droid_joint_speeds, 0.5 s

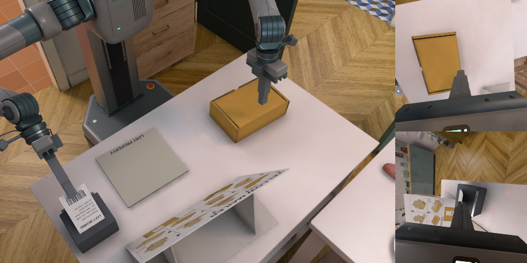R joints 127 87 -119 109 68 -53 -56, 641 -599 138, 76 -8 -65, -64 7 -76, 0. L joints 108 4 -101 48 105 -89 -56, 788 33 161, 13 -1 -99, 98 -14 14, 0. Torso joints 554. Base. Camera 1187 -677 1021, -42 43 -80, 69 72 3

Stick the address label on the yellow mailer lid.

[-0.06, -0.28, 0.13, 0.28, -0.16, -0.23, 0.56, 1.00, 0.00, 0.00, 0.00, 0.00, 0.00, 0.00, 0.00, 1.00, 0.000, 0.000, 0.000, 0.000]
